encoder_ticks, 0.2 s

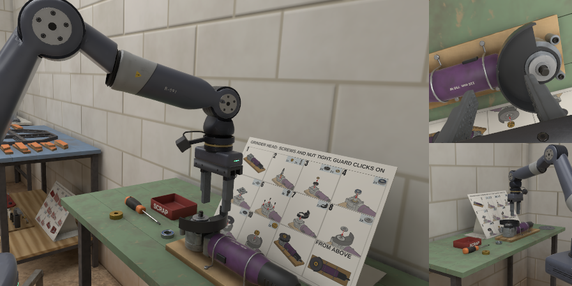R joints -5 39 65 0 75 -19, 588 41 154, 1 -1 -100, -41 91 -1, 58. Torso joints 453. Camera 348 -617 411, 32 93 -17, 95 -32 6
1996,2496,2785,2043,2905,1830,58,453

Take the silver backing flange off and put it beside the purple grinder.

1945,2491,2808,2046,2888,1879,58,453
